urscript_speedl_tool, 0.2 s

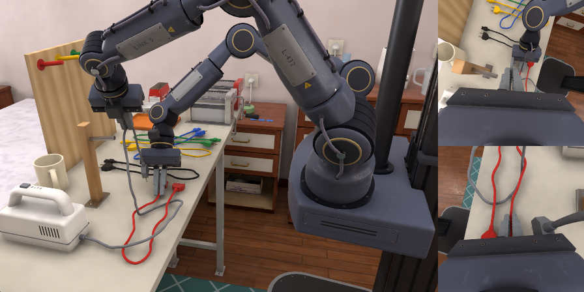R -170 535 828, -2 78 -63, -100 0 3, 5. L -229 319 798, 1 86 51, 100 0 -1, 5. Base. Camera 551, 0 43 90, 100 0 0

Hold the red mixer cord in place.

speedl(in_tool([0.000, 0.000, 0.000, 0.00, 0.00, 0.00]), a=5) # right
rq_move(254) # right
speedl(in_tool([0.009, -0.002, -0.002, 0.00, 0.00, 0.00]), a=5) # left
rq_move(255) # left
set_base([0.000, 0.000, 0.00])
